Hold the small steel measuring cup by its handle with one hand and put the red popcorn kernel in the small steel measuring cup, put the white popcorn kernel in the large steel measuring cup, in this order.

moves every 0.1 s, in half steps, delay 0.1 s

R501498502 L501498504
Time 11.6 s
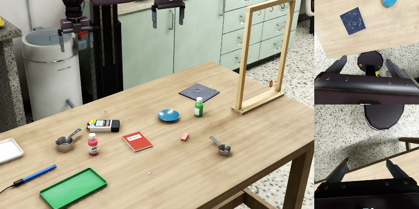C530 R415681679500600500593500538110e348590702 L510660694500600500407500462110e544576759

B502498502
B506494505
L500500500 B513488511
B520481516
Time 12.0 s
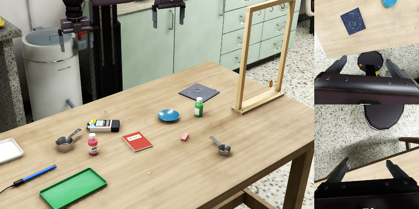C530 R415681677500600500592500539110e348590700 L511660693500600500408500461110e544576758

B526475521
B531470526
B536466530
B540463533
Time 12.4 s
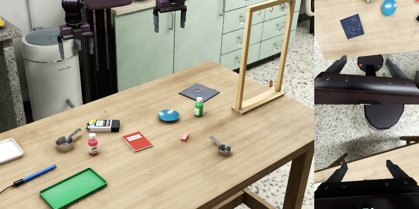C530 R418681659500600500589500545110e350590680 L512660681500600500411500455110e541576750

B544460536
B547457538
B548455540
B549455541
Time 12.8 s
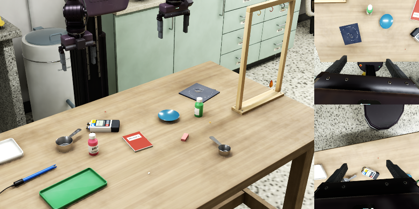C530 R425681632500600500583500555110e354590646 L515660665500600500417500445110e537576737

B550455540
B549455539
B547457538
B544459537
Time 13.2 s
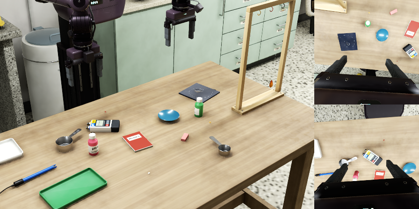C530 R434681606500600500577500564110e364590608 L521660649500600500423500436110e534576722

B540462534
B536466530
B532471526
B526476522
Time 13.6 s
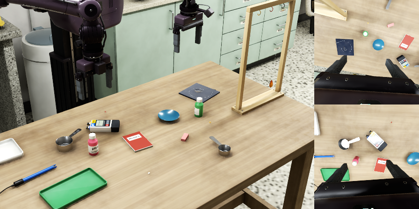C530 R446681583500600500569500572110e376590578 L527660635500600500431500428110e533576709

B520481517
B514486512
B508492506
hold
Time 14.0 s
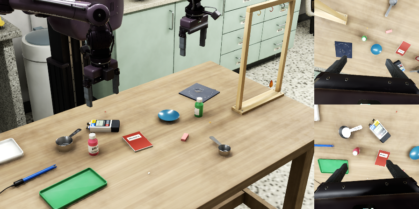C530 R454681571500600500565500576110e383590563 L532660628500600500435500424110e533576702

hold
hold
hold
hold
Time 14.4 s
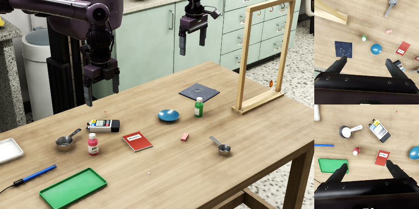C530 R453681572500600500565500576110e384590562 L532660629500600500435500424110e533576702

hold
hold
hold
hold
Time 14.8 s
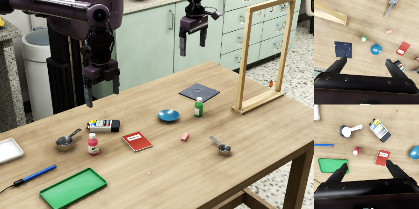C530 R454681571500600500565500576110e384590562 L532660628500600500435500424110e533576701

R499498504
R500502506500494500460 L501504498498502499460
R498506517500484500460 L506516484497504495460
R496512532500470500460 L514532465494508491460
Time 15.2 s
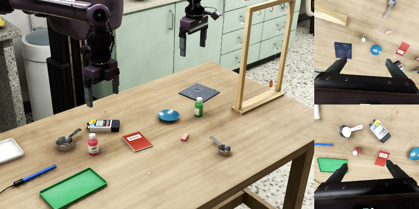C530 R454681572500600500564500577110e384590562 L532661627500600500434500425110e533576701

R494520549500454500500 L521548447489512488500
R493526560500444500500 L526558433484514486500
R492528564500438500460e531494498 L527562427481516482460
R494528566499436498460e535492499 L528564425479516483460
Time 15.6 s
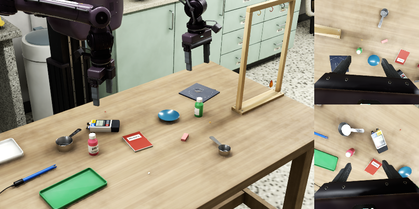C530 R452687583500600500530500596080e387591561 L537673614510599490427500431078e533581694

R492528566499438498460e536506495 L528566425479516485465
R490530567500438500460e541524489 L527566427479516485500
R492530564500438500460e550518493 L525570429479516485500e506564466
R494528564500438500460e553518497 L522572432480514487500e508578469
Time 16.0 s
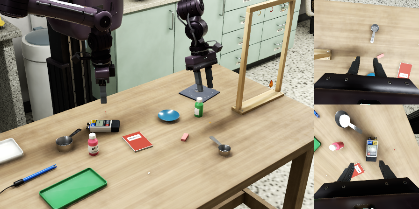C530 R450694597500600500481500598070e395592560 L543688597519595474419500441036e533590684

R492528566500436500460e555528496 L521578439480512489500e503584472
R492530566500438500470 L519580447483512490500
R492532564500438500500 L514584459487510491500
R492536566502438499500 L509576471490508494500
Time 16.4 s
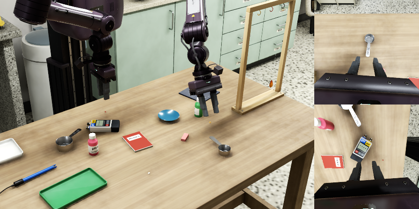C530 R449700609500600500441500581030e408597560 L548704584523590462415500448036e534607678

R492542566500438500500 L505554480491506496500
R492552564500438500500e589534526 L503532489
R493564562500440500500e584544530 L501512498
R493564553500448500500
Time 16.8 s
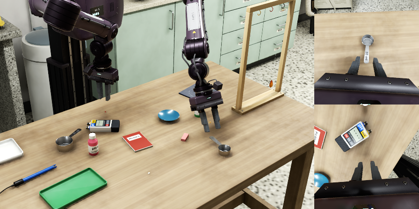C530 R448710623500600500410500543021e427603564 L549717579524587456413500452036e531617674

R494550541500462500500
R496530524501478498500
R496512509
R499500502500498500500
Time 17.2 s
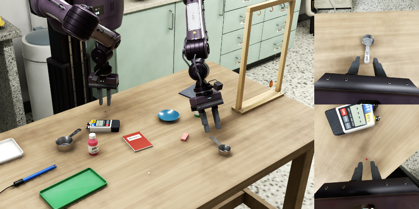C530 R447722633500600500401500514021e439613570 L550717579524587456413500452036e531617674

R498498501
hold
hold
hold
R499498502 L497498503
